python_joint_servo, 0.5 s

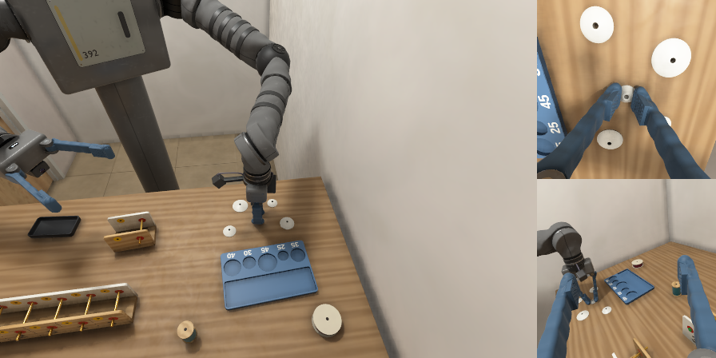R joints -3 64 -17 141 11 -25 -118, 489 -178 263, 82 57 -7, 57 -82 -4, 124. L joints 69 24 -78 73 -143 105 -113, 612 139 17, 1 0 -100, -79 61 -1, 14. Camera 975 -107 644, -54 41 -74, 59 81 2
right.servo_j([-0.047, 1.119, -0.294, 2.469, 0.192, -0.430, -2.062])
right.gripper.move(0.124)
left.servo_j([1.197, 0.424, -1.367, 1.280, -2.489, 1.826, -1.968])
left.gripper.move(0.014)

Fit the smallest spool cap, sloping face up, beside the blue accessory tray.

right.servo_j([-0.045, 1.118, -0.295, 2.469, 0.193, -0.433, -2.062])
left.servo_j([1.103, 0.689, -1.334, 1.667, -2.526, 1.861, -1.798])
